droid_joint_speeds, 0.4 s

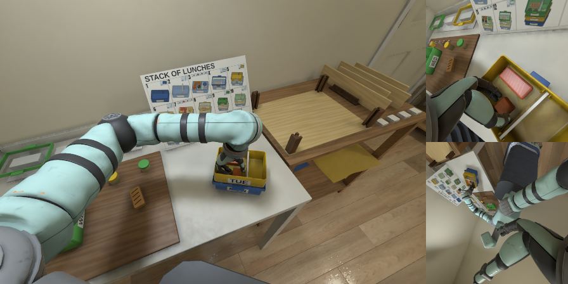R joints 141 135 -75 81 -60 152 -66, 139 -453 630, 38 83 41, -28 53 -80, 81, tips 13 -10 103, 18 89 104, 3 90 105. L joints 73 35 -66 102 118 -128 -139, 441 52 89, 5 -46 -89, 10 -88 46, 34, tips 12 -16 104, 20 -62 105, 6 -63 105. Torso joints 245. Base. Head 16 42. Camera 136 21 569, 63 21 -75, 28 -96 -4

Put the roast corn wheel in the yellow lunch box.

[0.00, 0.00, 0.00, 0.00, 0.00, 0.00, 0.00, 0.00, 0.000, 0.000, 0.000, 0.000, 0.000, 0.000, 0.000, 0.000, 0.000, 0.34, 0.14, -0.02, 0.10, 0.42, -0.05, 0.13, 0.58, 0.000, 0.000, 0.000, 0.000, 0.000, 0.000, 0.000, 0.000, 0.000, 0.000, 0.000, 0.000, 0.000, 0.00, 0.00]
